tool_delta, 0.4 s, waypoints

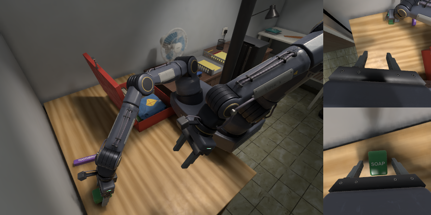R -238 771 323, -28 95 -15, -47 0 88, 85. L 72 481 317, -40 91 -13, -33 -1 94, 55. Base. Camera 802, 1 66 75, 100 -2 0

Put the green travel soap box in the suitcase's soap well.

R500500500500500500494 L500500500500500500500 B500500500
